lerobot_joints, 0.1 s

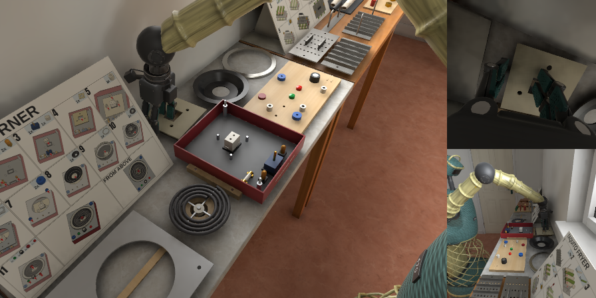R joints 126 14 35 84 -48 -53 37, 880 -78 38, 13 1 -99, 7 -100 -1, 59. Torso joints 465. Camera 355 396 664, 37 -57 -74, -83 -56 1
{"j1.pos": 126.2, "j2.pos": 13.9, "j3.pos": 35.4, "j4.pos": 83.8, "j5.pos": -47.8, "j6.pos": -52.9, "j7.pos": 37.5, "grip.pos": 52, "t1.pos": 464.9}

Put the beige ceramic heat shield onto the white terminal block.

{"j1.pos": 126.2, "j2.pos": 13.9, "j3.pos": 35.4, "j4.pos": 83.8, "j5.pos": -47.7, "j6.pos": -52.9, "j7.pos": 37.4, "grip.pos": 33, "t1.pos": 464.9}
